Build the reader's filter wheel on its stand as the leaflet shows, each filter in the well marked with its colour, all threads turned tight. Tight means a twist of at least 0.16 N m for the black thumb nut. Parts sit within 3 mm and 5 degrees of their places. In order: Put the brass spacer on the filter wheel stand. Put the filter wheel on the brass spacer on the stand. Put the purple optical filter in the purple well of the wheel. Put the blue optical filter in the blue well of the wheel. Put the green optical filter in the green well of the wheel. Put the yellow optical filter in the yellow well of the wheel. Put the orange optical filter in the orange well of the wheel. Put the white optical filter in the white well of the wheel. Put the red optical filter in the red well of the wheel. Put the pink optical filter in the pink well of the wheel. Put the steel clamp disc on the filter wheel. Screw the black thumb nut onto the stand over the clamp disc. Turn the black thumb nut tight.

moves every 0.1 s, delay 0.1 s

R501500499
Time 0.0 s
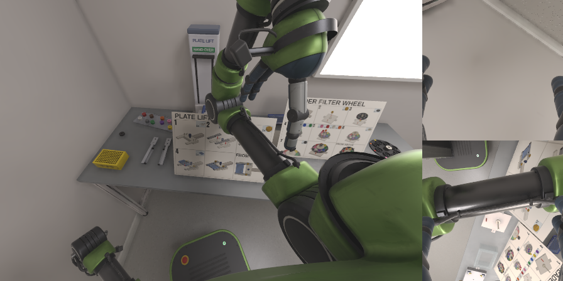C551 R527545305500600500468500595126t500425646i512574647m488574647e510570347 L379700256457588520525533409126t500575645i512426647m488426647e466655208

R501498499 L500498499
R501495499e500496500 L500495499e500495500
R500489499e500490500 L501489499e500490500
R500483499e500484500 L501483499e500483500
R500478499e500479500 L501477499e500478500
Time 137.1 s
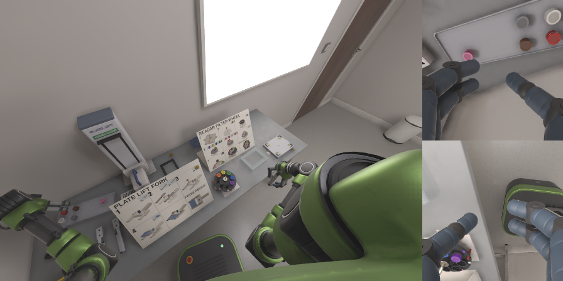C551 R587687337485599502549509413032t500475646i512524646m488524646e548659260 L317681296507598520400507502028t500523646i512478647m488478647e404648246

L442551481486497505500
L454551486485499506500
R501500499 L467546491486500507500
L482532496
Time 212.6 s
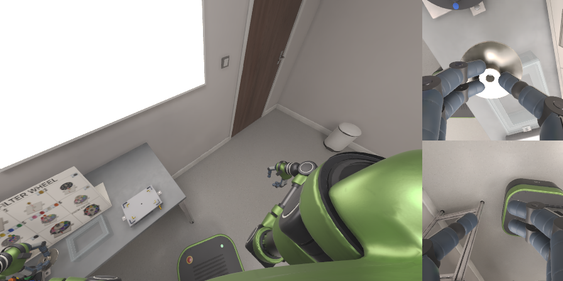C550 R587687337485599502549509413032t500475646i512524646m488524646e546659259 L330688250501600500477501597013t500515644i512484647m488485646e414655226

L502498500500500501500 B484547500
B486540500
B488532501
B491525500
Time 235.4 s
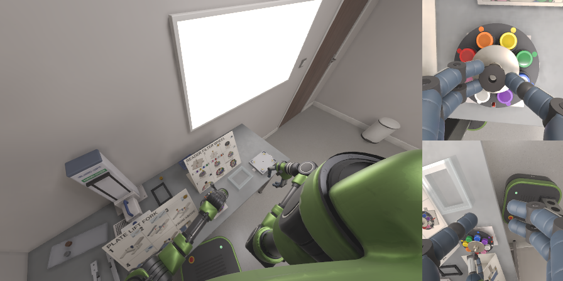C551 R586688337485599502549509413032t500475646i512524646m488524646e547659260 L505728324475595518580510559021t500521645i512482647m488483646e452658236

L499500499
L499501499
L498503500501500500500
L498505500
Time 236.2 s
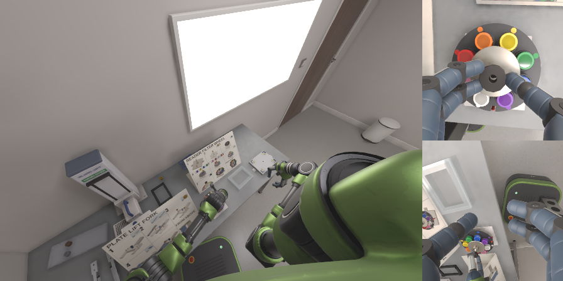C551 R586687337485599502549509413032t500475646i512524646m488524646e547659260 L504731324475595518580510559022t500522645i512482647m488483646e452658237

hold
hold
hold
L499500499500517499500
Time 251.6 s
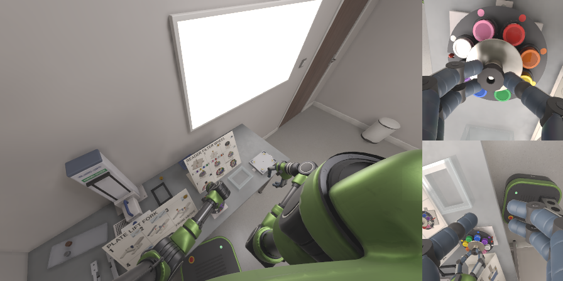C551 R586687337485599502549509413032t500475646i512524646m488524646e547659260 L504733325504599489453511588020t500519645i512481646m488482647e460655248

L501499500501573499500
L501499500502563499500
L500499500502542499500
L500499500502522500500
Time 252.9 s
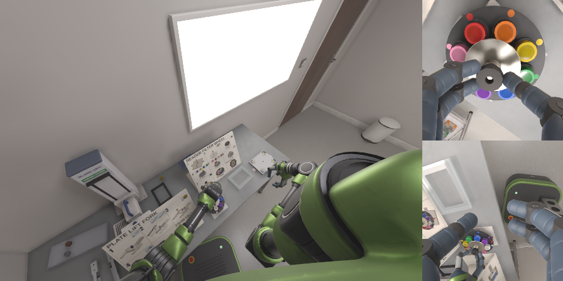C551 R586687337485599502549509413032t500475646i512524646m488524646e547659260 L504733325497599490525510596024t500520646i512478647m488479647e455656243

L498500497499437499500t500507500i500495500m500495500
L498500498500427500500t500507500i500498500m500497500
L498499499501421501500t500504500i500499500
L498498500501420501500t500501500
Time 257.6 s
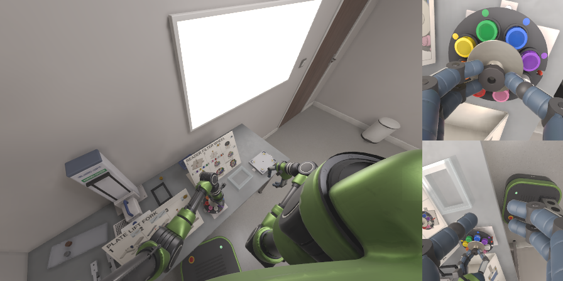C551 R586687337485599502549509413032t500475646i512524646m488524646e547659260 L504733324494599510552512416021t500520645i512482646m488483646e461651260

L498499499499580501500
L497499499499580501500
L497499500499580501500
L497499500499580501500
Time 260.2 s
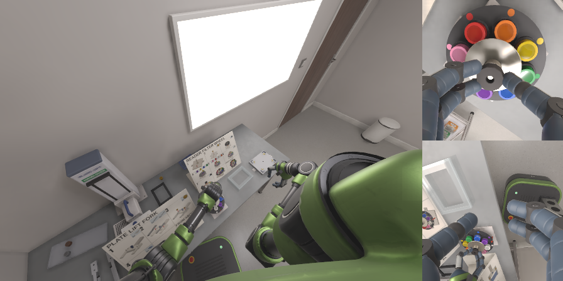C551 R586687337485599502549509413032t500475646i512524646m488524646e547659260 L505733325497599490528510595021t500519645i512480647m488481647e455656243

L499499499500497500500t500503500i500498500m500498500
L499499499500491500500t500504500i500497500m500497500
L498500498500472500500t500506500i500495500m500494500
L497500498500451500500
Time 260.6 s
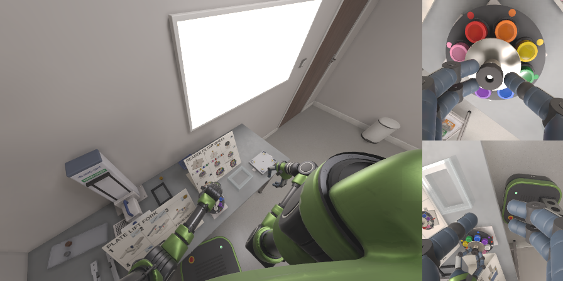C551 R586687337485599502549509413032t500475646i512524646m488524646e547659260 L504733325498599490519511598029t500523645i512476647m488477647e455656243

L497500498500434500500i500498499
L498499499500425500500m500499500
L498499499501421501500i500501500
L498499499501419501500t500501500
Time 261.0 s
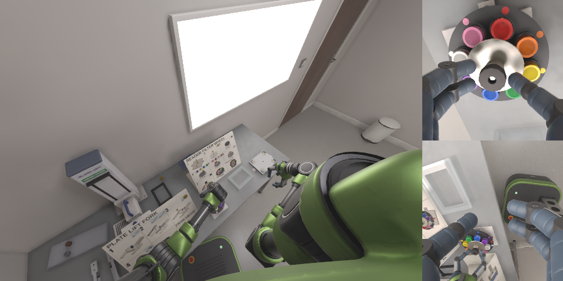C551 R586687337485599502549509413032t500475646i512524646m488524646e547659260 L504733324507599490448512584035t500526645i512474646m488474647e460655248

L498499498501419501500
L498499498500419501500
L498499498499419501500
L499499497499419501500
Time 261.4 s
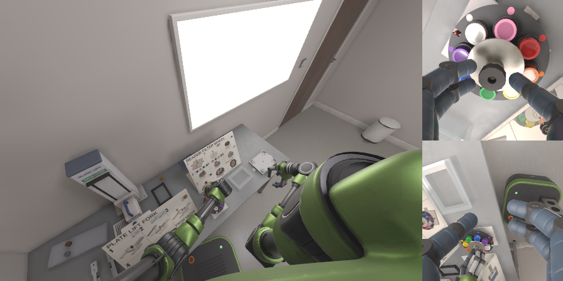C551 R586687337485599502549509413032t500475646i512524646m488524646e547659260 L504733324512599499402512513035t500527645i512475647m488474647e466651255

L499498497499419501500
L499498497499420501500
L500499497499420500500
L500499497499420500500
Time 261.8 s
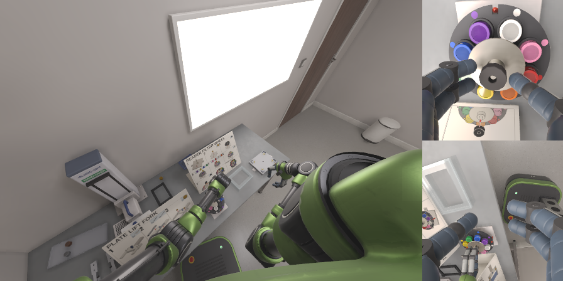C551 R586687337485599502549509413032t500475646i512524646m488524646e547659260 L504733324508599509427512433035t500527645i512475647m488474647e468647262

L500499497499419499500
L501499498499419499500
L501499498499419499500
L501499498499419499500
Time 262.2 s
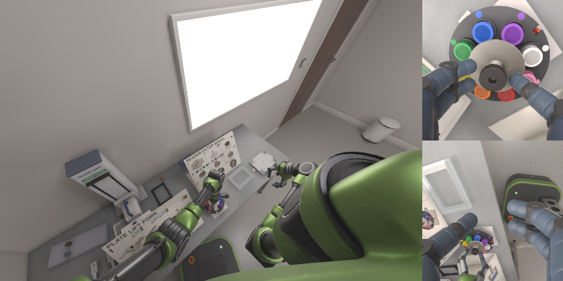C551 R586687337485599502549509413032t500475646i512524646m488524646e547659260 L504733324499599512506512401035t500527645i512475647m488474647e464648263

L501499498499419499500
L501499499499419499500
L501499499500419499500
L500499499500425499500
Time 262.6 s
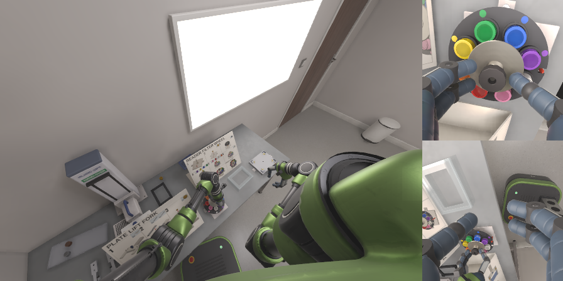C551 R586687337485599502549509413032t500475646i512524646m488524646e547659260 L505733324490599506580512441035t500527645i512475647m488474647e459652256

L500499499501446498500
L500499499501469498500
L500499499501488499500
hold
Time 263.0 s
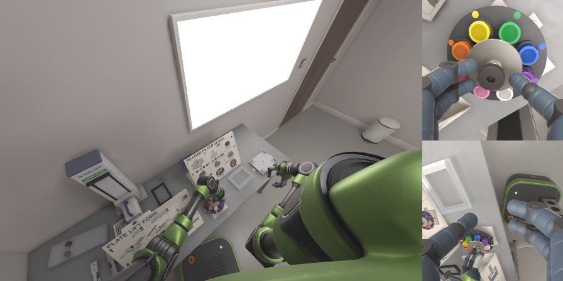C551 R586687337485599502549509413032t500475646i512524646m488524646e547659260 L505733324490599501598510484035t500527645i512475647m488474647e456654251

hold
Li500501500m500502500
L499500500501501500500t500496501i500505500m500506500
L499500500501502500500i500505500
Lt500495500i500505500m500506500
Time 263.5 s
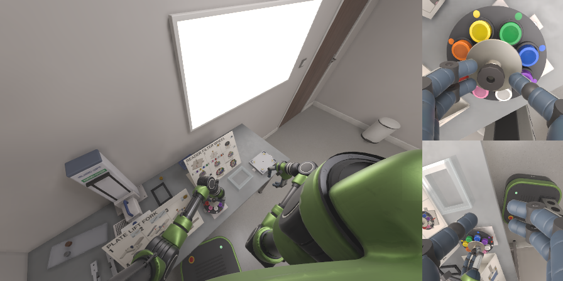C551 R586687337485599502549509413032t500475646i512524646m488524646e547659260 L505733324490599502598511484031t500525646i512477647m488477647e456654251

L500499500500502500500t500494500i500505500m500506500
L500499499500502500500t500494500i500505500m500506500
L500499499500502500500t500499500i500501500m500502500
L500499499500502500500t500496498i500503499m500505498
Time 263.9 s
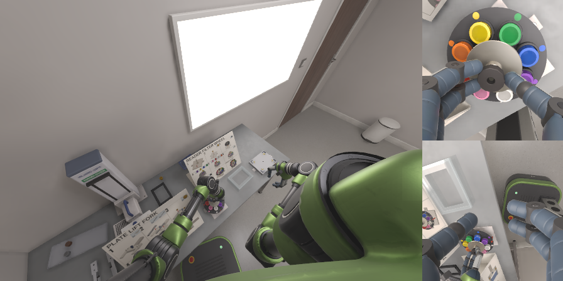C551 R586687337485599502549509413032t500475646i512524646m488524646e547659260 L505733324490599502598511482023t500521646i512481647m488481648e456654251

L499500499500506500500t500492497i500506498m500508497
L499500499500526500500t500489496i500508497m500509496
L499499498500549500500t500490496
L499499498500567500500t500490496i500508497m500509497
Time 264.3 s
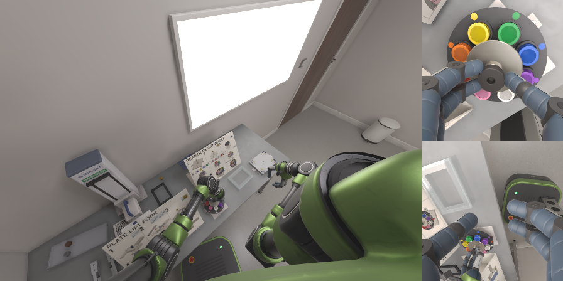C551 R586687337485599502549509413032t500475646i512524646m488524646e547659260 L505733324490599504594511469021t500520645i512482646m488482647e457653254

L498499498500576500500i500507498
L498499498500579500500
L497499498499580500500
L497499499499581501500
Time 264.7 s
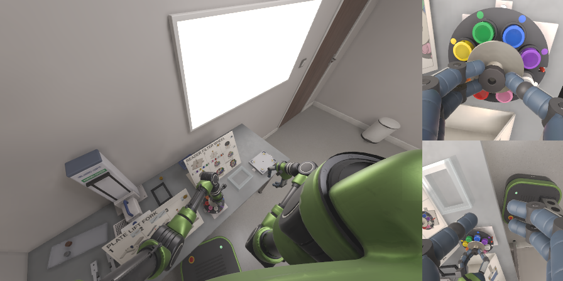C551 R586687337485599502549509413032t500475646i512524646m488524646e547659260 L504734324495599511543512411020t500521645i512483646m488483646e462650261

L497499499499581501500
L497499500499581502500
L497499500499580502500
L497498501500580502500
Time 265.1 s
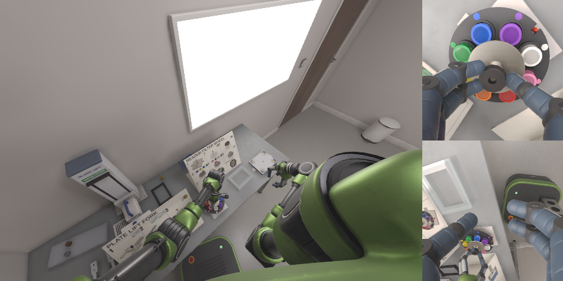C551 R586687337485599502549509413032t500475646i512524646m488524646e547659260 L504734324505599511459512410020t500521645i512484646m488484646e467647264

L497499501500580501500
L497499502501581501500
L498499502501581501500
L498499503501581502500
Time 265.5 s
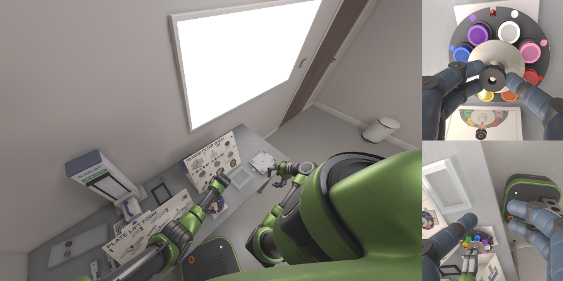C551 R586687337485599502549509413032t500475646i512524646m488524646e547659260 L504734324512599503405512473020t500521645i512483646m488484646e467649259

L499498503501581502500
L500498503502581501500
L500499502502581501500
L501499502502580500500
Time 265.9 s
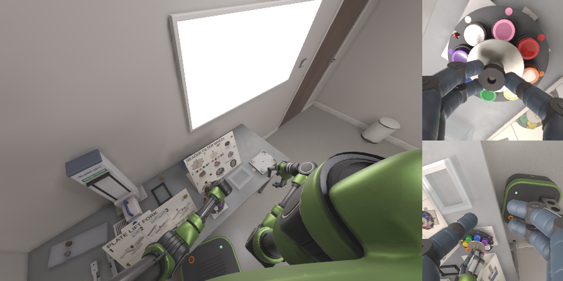C551 R586687337485599502549509413032t500475646i512524646m488524646e547659260 L504734325509599493418512556020t500520645i512482647m488484647e462653251

L501499501502579500500
L501499501501577500500
L501499501502573500500
L501498501502556500500
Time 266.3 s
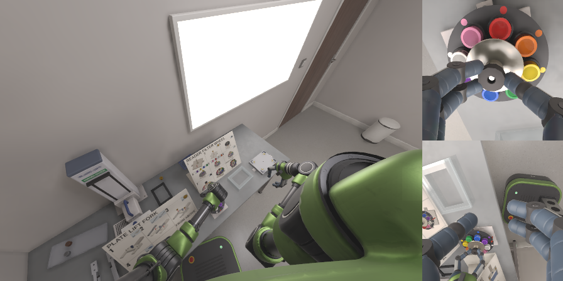C551 R587687337485599502549509413032t500475646i512524646m488524646e547659260 L504734325501599488489512599020t500520645i512482647m488483647e457656245

L500498501502534499500i500508497
L500498501
L500499501501505499500
hold
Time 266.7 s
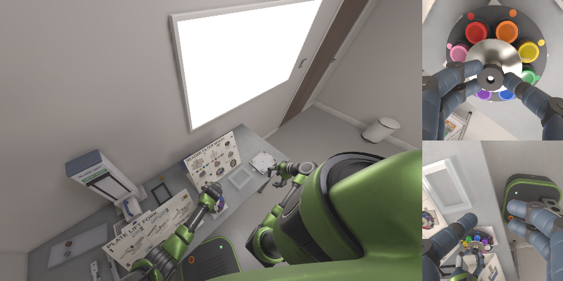C551 R586687337485599502549509413032t500475646i512524646m488524646e547659260 L504734325497599490528510596020t500518644i512481647m488482647e455656243

Lt500492498i500510497
hold
Lt500495499i500507498m500507498
L499499500500499500500t500499500i500502500m500502500
L499499500500498500500t500501500i500499500m500499500
L499499499t500503500i500498500m500498500
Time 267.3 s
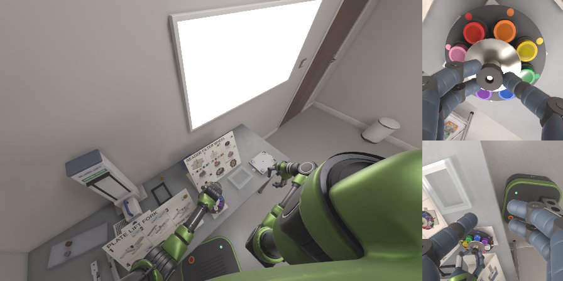C551 R586687337485599502549509413032t500475646i512524646m488524646e547659260 L505733325497600491528510595022t500519645i512479647m488480648e455656243

L499499499500491500500t500504499i500497499m500497499
L498500498499473500500t500506499i500496499m500495499
L498500497499453500500t500505500m500495499
L497500497499438501500
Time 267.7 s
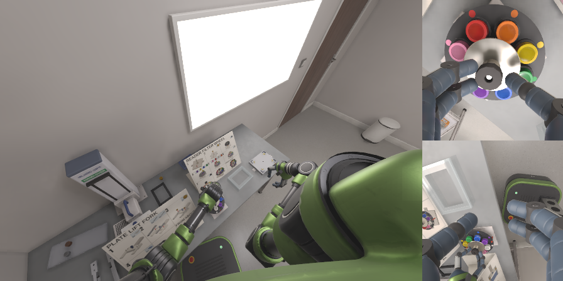C551 R586687337485599502549509413032t500475646i512524646m488524646e547659260 L504734325500599489507511599032t500524644i512475647m488475647e456656244

L498499498500430501500t500502501m500499500
L498499499501427501500
L498499499501426501500
L498499499501426501500
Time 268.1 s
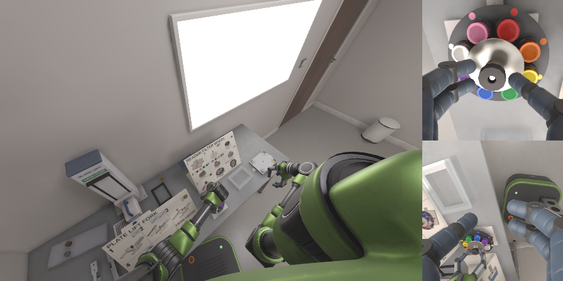C551 R586687337485599502549509413032t500475646i512524646m488524646e547659260 L504734324508599491436512576035t500526645i512474646m488474647e461654249

L498498499501426501500
L498499498500426501500i500501500
L498499497500426501500
L499499497499426501500
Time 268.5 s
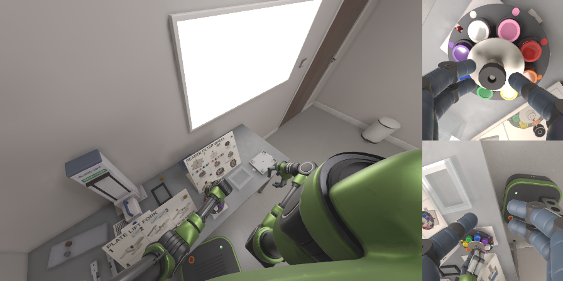C551 R586687337485599502549509413032t500475646i512524646m488524646e547659260 L504734324511599500401511506035t500526645i512474646m488474647e466650256

L499499497499427501500
L500498498499427500500
L500499498499427500500
L500499497499426500500
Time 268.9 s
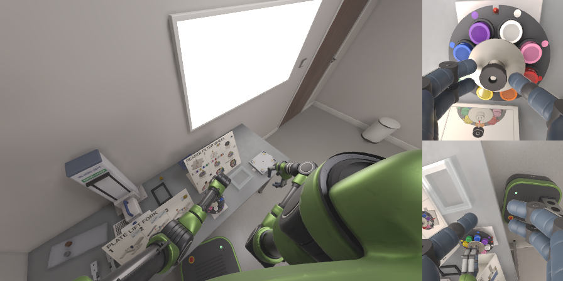C551 R586687337485599502549509413032t500475646i512524646m488524646e547659260 L504734324508599508427511433035t500526645i512475646m488474647e468647263

L500499498499426500500
L500499498499426500500
L500499498500426500500
L500499498500426500500
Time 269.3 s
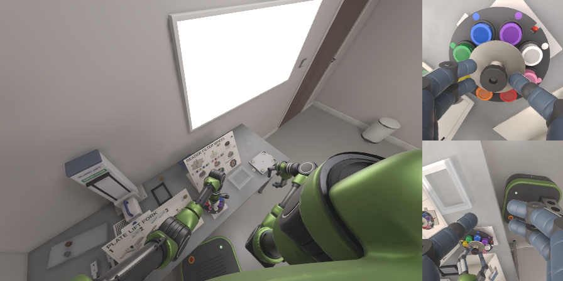C551 R586687337485599502549509413032t500475646i512524646m488524646e547659260 L504734324500599511498511401035t500526645i512475646m488474647e465648264

L501499498500433499500
L500499498499453499500
hold
hold
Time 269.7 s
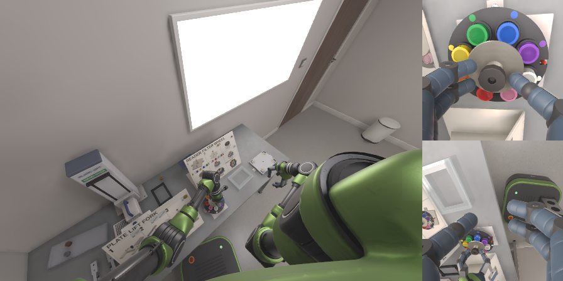C551 R586687337485599502549509413032t500475646i512524646m488524646e547659260 L505733324494599508554510416035t500526645i512475646m488474647e461650260

hold
hold
Lt500499500i500501500m500502500
L500499498501501500500t500495500i500505500m500505500
Lm500505500
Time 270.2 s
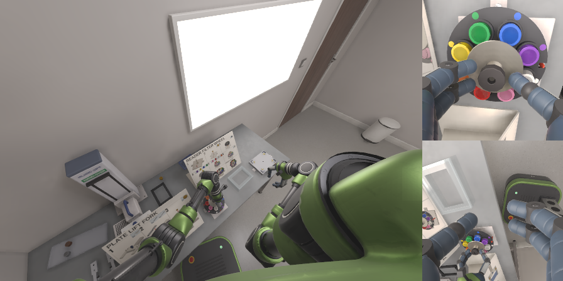C551 R586687337485599502549509413032t500475646i512524646m488524646e547659260 L504733324494599508556510417033t500526645i512475646m488475647e461650260

L500499498501502500500t500495500i500505500m500505500
Lt500495500i500505500m500505500
L499500498500502500500t500495500i500505500m500505500
L499500499500502500500t500499500i500501500m500501500
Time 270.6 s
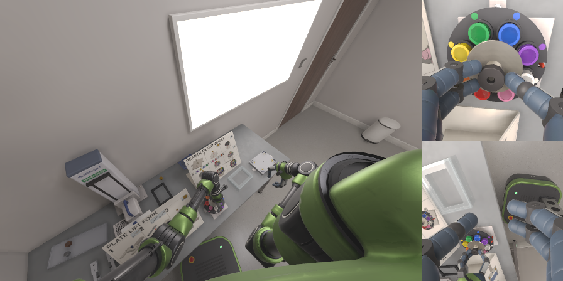C551 R586687337485599502549509413032t500475646i512524646m488524646e547659260 L505733324494599509554511417023t500520646i512481647m488480647e461650260

L499500499500506500500t500496499i500503499m500503499
L499500499500526500500t500493497i500506498m500506498
L498500498501549500500t500490496i500507497m500508497
L497500499500567500500
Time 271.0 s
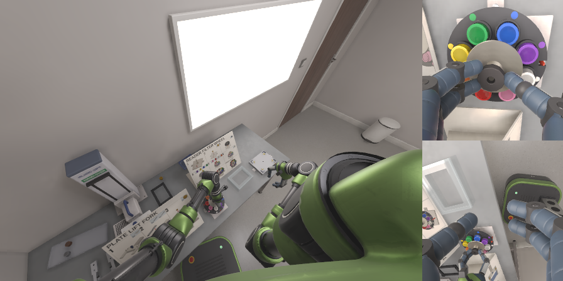C551 R586687337485599502549509413032t500475646i512524646m488524646e547659260 L505733324495599510542511410021t500520645i512482646m488481647e462650261

L497499499500575500500t500490497i500507498
L497499500499578501500m500507498
L497499500500579501500
L498499501500580501500i500506498
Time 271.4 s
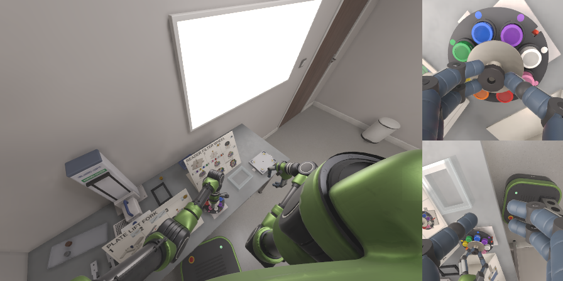C551 R586687337485599502549509413032t500475646i512524646m488524646e547659260 L504734324505599511465512407020t500520645i512483646m488482646e466647264

L498499501500580501500
L498499501501580501500
L499499502501580502500
L499499502501581501500
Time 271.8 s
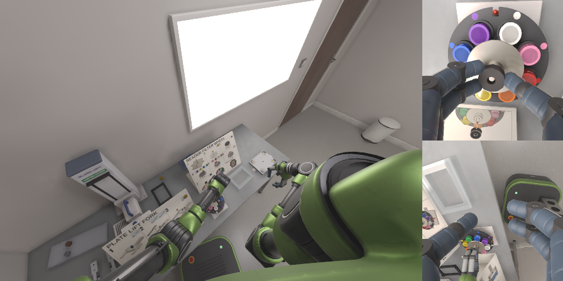C551 R586687337485599502549509413032t500475646i512524646m488524646e547659260 L504734324511599503407512466020t500520645i512483646m488482646e467649259

L500499502501581501500
L500499502502580501500
L501499501502576501500
L500499500502556501500
